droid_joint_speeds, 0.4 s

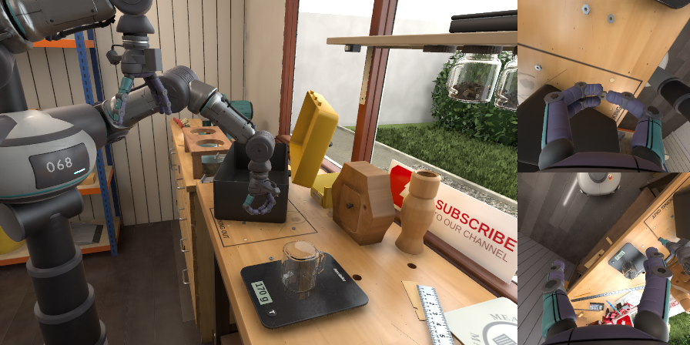R joints 143 -11 56 41 155 106 135, 325 23 357, 0 0 -100, 0 100 0, 83, tips 0 -50 96, 8 49 97, -8 49 97. L joints 121 3 -16 70 16 -52 37, 419 262 85, 0 0 -100, -53 -85 0, 4, tips 0 8 84, 8 -6 85, -8 -8 85. Torso joints 390. Camera 722 -346 462, -42 83 -37, 89 46 3

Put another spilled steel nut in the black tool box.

[0.00, 0.00, 0.00, 0.00, 0.00, 0.00, 0.00, 0.00, 0.000, 0.000, 0.000, 0.000, 0.000, 0.000, 0.000, 0.000, 0.000, 0.25, 0.12, -0.09, 0.21, -0.07, -0.03, -0.15, 0.98, 0.000, 0.000, 0.000, 0.000, 0.000, 0.000, 0.000, 0.000, 0.000, 0.000]
